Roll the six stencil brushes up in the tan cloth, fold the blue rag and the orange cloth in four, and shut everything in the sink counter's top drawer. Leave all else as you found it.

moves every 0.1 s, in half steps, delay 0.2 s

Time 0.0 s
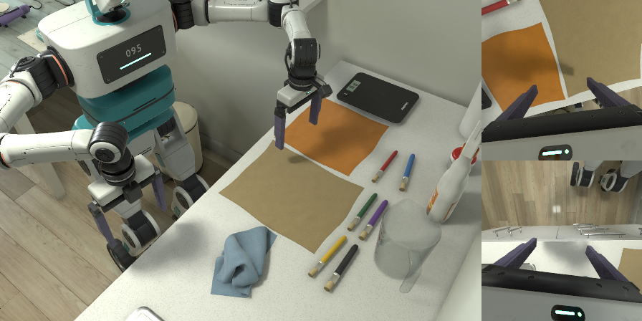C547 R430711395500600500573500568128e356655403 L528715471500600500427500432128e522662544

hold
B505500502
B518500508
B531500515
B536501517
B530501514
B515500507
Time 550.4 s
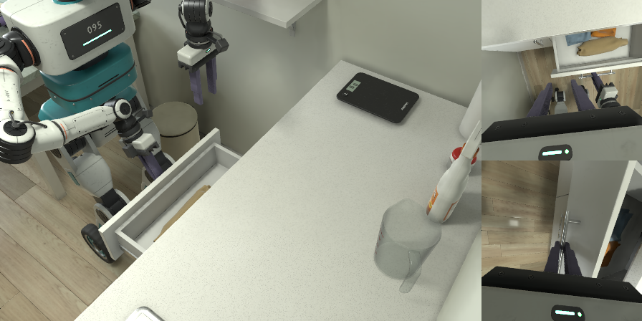C547 R429762466538588471570452446011e359677431 L465698493499600500439499420048e471635568

R536498473493500490500e507500504
R537498472491500489500e506502503
R536498473491500489500e506504503
R536498473493500490500e506504503
R536498473494500492500e506502503
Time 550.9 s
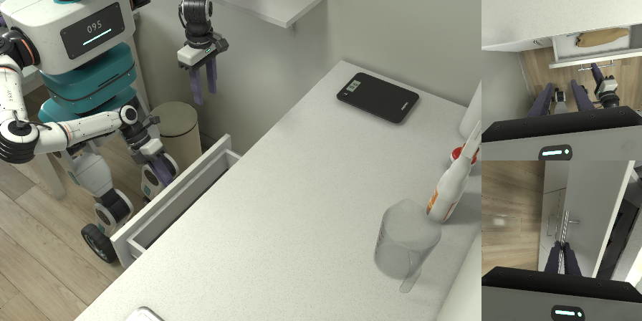C547 R438762459546582465565443450011e361677431 L465699493499600500439499420048e471635568

R536498473494500492500e507502504
R534498475494500492500
R534498475495500493500
R534498475495500493500
R534498475495500493500
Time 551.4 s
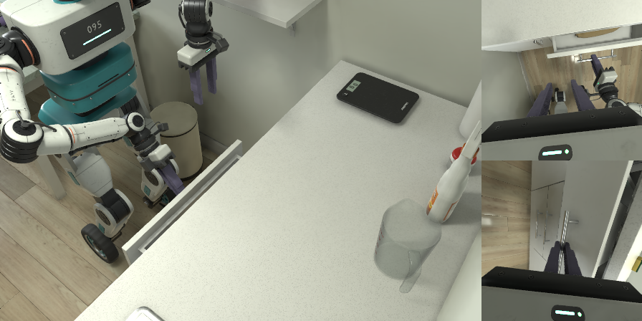C547 R447762452551577461561436453011e362678432 L465698493499600500439499420048e471634568

R533498476494500495500
R533498476494500495500
R534498475495500493500
R534498475495500493500
R533498476495500493500
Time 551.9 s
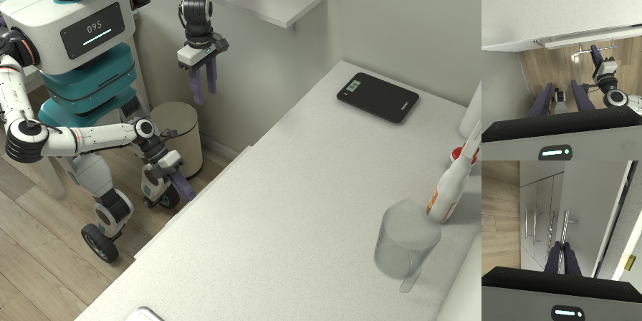C547 R456761445554573458558431456012e365679434 L465699493499600500439499420048e471635568

R533498476495500493500
R533498476495500493500
R526498481e513498507
R518498487497500497500
R508498494497500497500
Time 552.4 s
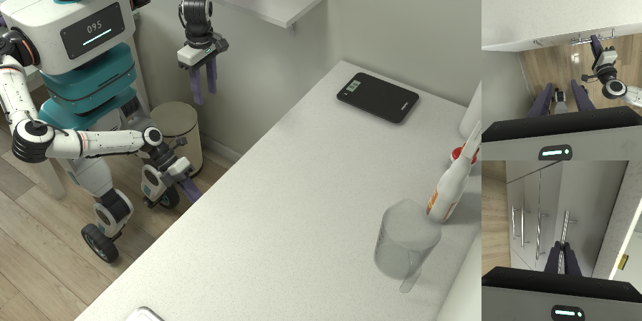C547 R465761438558568455554427458011e367681435 L465699493499600500439499420048e471635568

R504498498
hold
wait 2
R504498498
R507500495
R508498494
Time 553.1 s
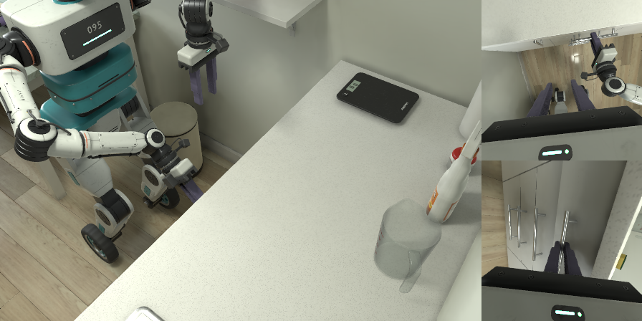C547 R467761437559567455553426459011e369681436 L465699493499600500439499420048e471635568

R507498495
R507498495
R507498495
R507498495
R506498497
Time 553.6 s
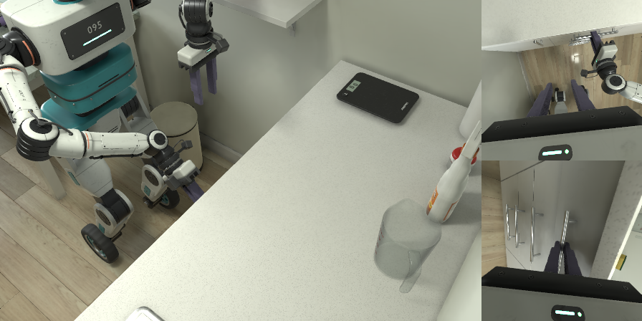C547 R469761435559567455553426459011e369681437 L465699493499600500439499420048e471635568

R506498497
R508498494
R510498493
R500500500500500500500
hold
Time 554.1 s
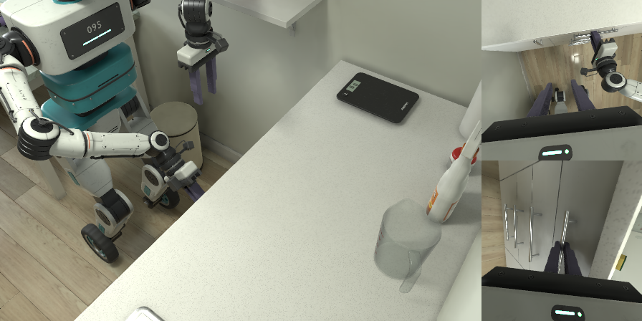C547 R470761435558567455553426459011e370681437 L465698493499600500439499420048e471635568

hold
hold
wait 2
R501498501499498499514
R500496503
R490486510
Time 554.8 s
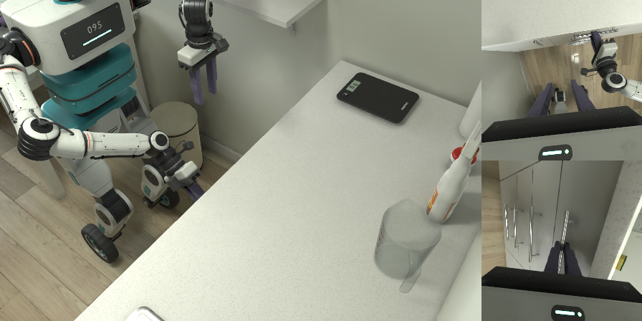C547 R470761435559567455553426459011e370681437 L465699493499600500439499420048e471635568

R479472519
R470468521
R467464521500500500514 L500500500500500500522
R460460523501500501500
R455456519503502503530 L500500500500500500540
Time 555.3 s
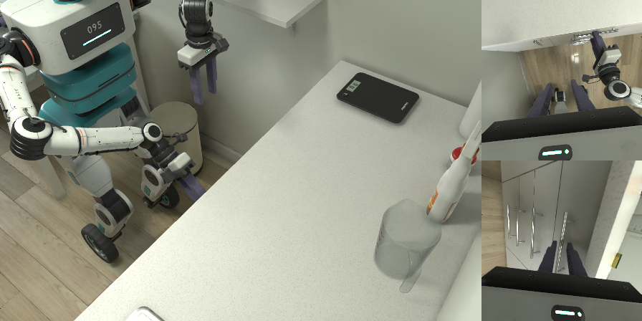C547 R465755439559567455553425460036e367679435 L465699493499600500439499420048e471635568

R451454512504502504500 L500500500500500500540
R446452502506500508539e461454480 L500500500500500500540
R443448494506500511500 L500500500500500500531
R443446488508500512537 L500500500500500500532
R447448484509500511500
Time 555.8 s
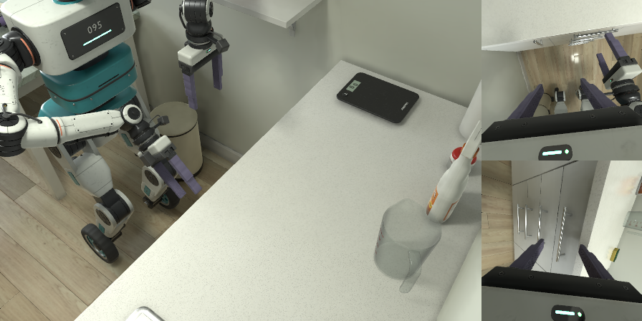C547 R452742442557570457556429457099e358670430 L465699493499600500440499420106e471635568

R453450481509500511500
R464462483506500508500
R478476488503502506500
R491488495 L500500500
hold
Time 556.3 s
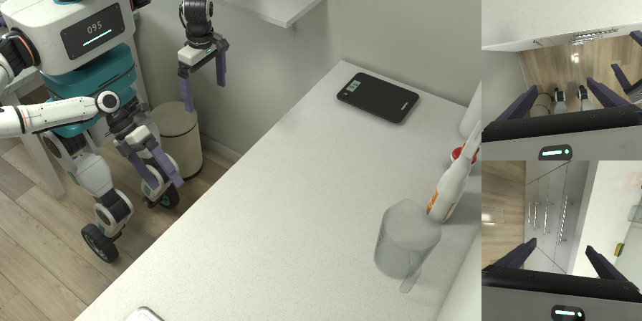C547 R439729438551578462562437453127e343659426 L465699493499600500440499420128e471635568

R499500499
hold
hold
hold
hold
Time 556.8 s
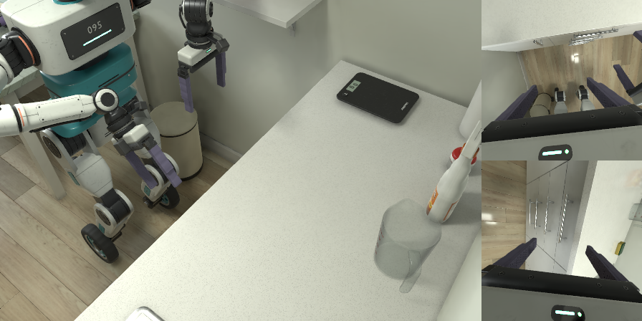C547 R439728437550578462562438452127e342658426 L465699493499600500440499420128e471635568

hold
hold
hold
hold
hold
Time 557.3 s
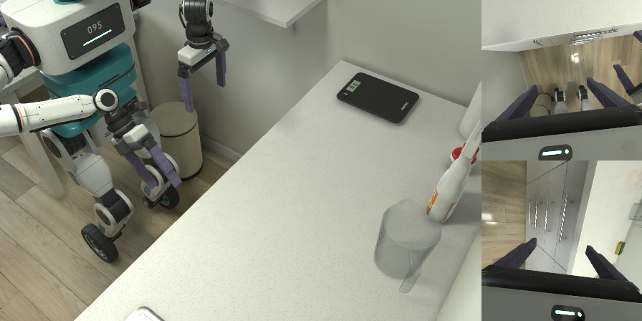C547 R439728437549578462562438452127e342658426 L465699493499600500440499420128e471635568

done
